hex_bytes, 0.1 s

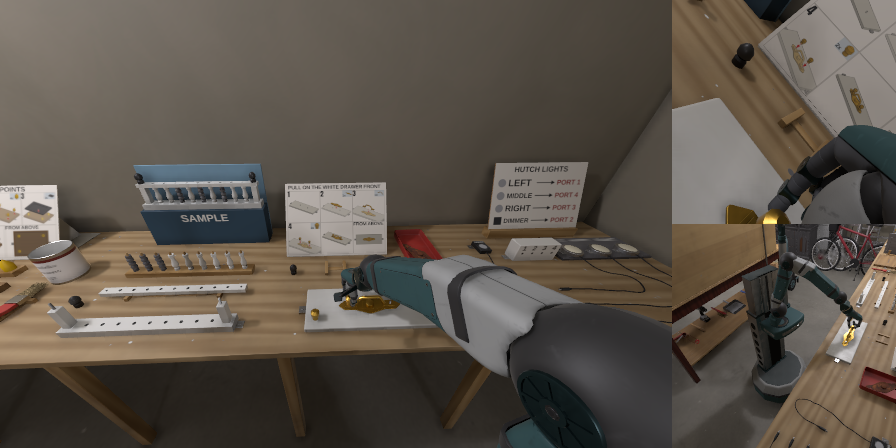R 41 548 469, 0 100 0, -27 0 96, 10, tips 11 28 125, 18 63 125, 7 43 71. Base. Head 12 31. Camera 1451, 0 52 86, 100 0 0

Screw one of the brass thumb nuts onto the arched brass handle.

800800800800800800FFF7F979E8147F5855813800800800800800800800800
